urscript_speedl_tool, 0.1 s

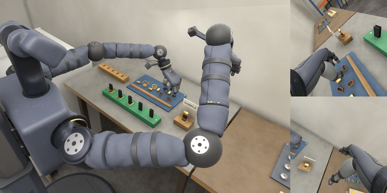R 282 469 657, 0 100 0, 73 0 68, 96, tips 15 -12 123, 21 106 124, 4 106 125, -13 107 122, -28 104 102. L 154 746 880, 0 100 1, -72 -1 70, 17, tips 15 -25 124, 15 -69 125, 7 -44 74, -10 -40 66, -21 -39 60. Base. Camera 802, 2 66 75, 100 -3 0

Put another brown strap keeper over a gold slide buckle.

speedl(in_tool([0.000, 0.000, 0.000, 0.00, 0.00, 0.00]), a=5) # right
rq_move(0) # right
set_thumb([0.000, 0.000, 0.000]) # right
set_index([0.000, 0.000, 0.000]) # right
set_middle([0.000, 0.000, 0.000]) # right
set_ring([0.000, 0.000, 0.000]) # right
set_little([0.000, 0.000, 0.000]) # right
speedl(in_tool([-0.001, 0.004, 0.041, 0.00, 0.00, 0.00]), a=5) # left
rq_move(212) # left
set_thumb([0.000, 0.000, 0.000]) # left
set_index([0.000, 0.000, 0.000]) # left
set_middle([0.000, 0.000, 0.000]) # left
set_ring([0.000, 0.000, 0.000]) # left
set_little([0.000, 0.000, 0.000]) # left
set_base([0.000, 0.000, 0.00])
